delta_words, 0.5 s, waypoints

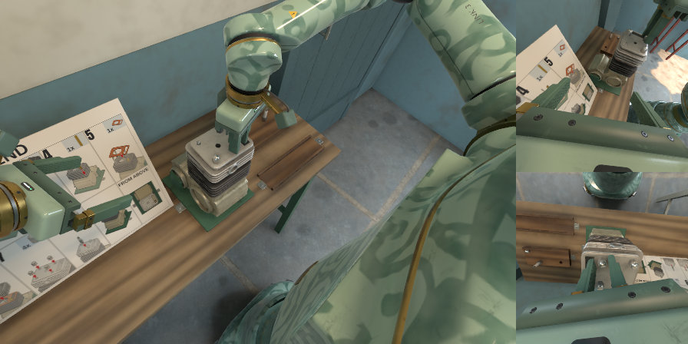R 27 445 361, 0 100 -1, -47 -1 -88, 23. L -201 434 240, 46 58 67, 83 -1 -56, 110. Base. Camera 1457, 12 83 55, 99 -15 0

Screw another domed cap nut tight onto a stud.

R right 0 cw 56 close 16 L right 0 open 1 B500500500
